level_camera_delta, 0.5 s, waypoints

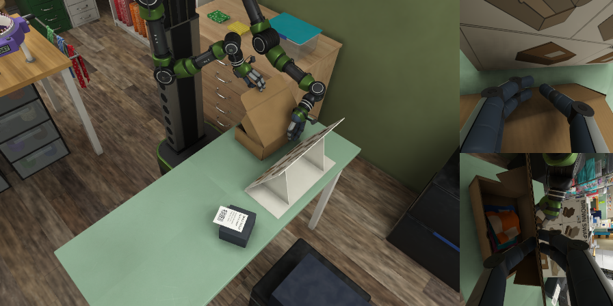R 159 958 1186, 71 58 -40, 38 -79 -47, 0, tips 0 -6 144, 12 8 146, -12 8 146. L 316 1136 1052, -23 90 -38, -69 -42 -59, 8, tips 0 13 145, 12 -12 147, -12 -13 147. Base. Camera 1204, 2 77 64, 100 -2 0

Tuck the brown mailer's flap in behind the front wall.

R498502501495500494500t500514493i500488495m500488494 L500500500500499500499t500500500i500500500m500501499 B500500500
